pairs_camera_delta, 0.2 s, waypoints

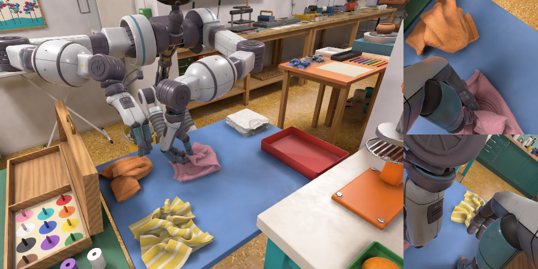R -196 33 795, 4 85 52, 56 42 -72, 50, tips 21 23 153, 29 93 155, 6 94 154. L -50 71 912, 58 57 58, 74 -67 -8, 0, tips 15 -53 151, 29 -64 154, 6 -71 156. Base. Camera 585, -5 -86 -51

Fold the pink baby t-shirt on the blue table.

R: position x=+0 y=+0 z=+0 grip=-1 thumb thumb_x=+0 thumb_y=+0 thumb_z=+0 index index_x=+1 index_y=+0 index_z=+0 middle middle_x=+0 middle_y=+0 middle_z=+0 | L: position x=+2 y=-1 z=+0 thumb thumb_x=+7 thumb_y=+4 thumb_z=+2 index index_x=+1 index_y=-3 index_z=-1 middle middle_x=+0 middle_y=+2 middle_z=-2 | base forward=+0 left=+0 turn_left=+0.0
